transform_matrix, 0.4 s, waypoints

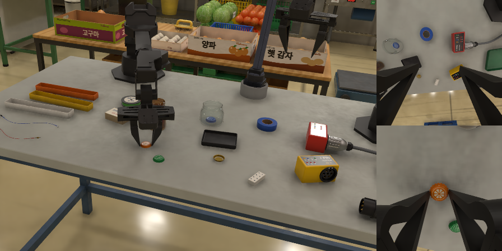R 527 -145 12, -1 0 -100, -57 82 0, 31. L 288 182 274, 3 0 -100, 2 100 0, 66. Camera 1320 342 565, -80 -37 -47, -44 90 5
right matrix: -0.821 -0.571 -0.006 0.527 -0.571 0.821 -0.004 -0.145 0.007 0.000 -1.000 0.012; gripper: 0.031
left matrix: -0.999 0.018 0.031 0.288 0.018 1.000 0.004 0.182 -0.031 0.005 -1.000 0.274; gripper: 0.066

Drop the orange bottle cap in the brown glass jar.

right matrix: -0.818 -0.576 -0.008 0.526 -0.575 0.818 -0.007 -0.146 0.011 -0.001 -1.000 0.030; gripper: 0.030
left matrix: -0.999 0.018 0.030 0.288 0.018 1.000 0.004 0.182 -0.030 0.005 -1.000 0.274
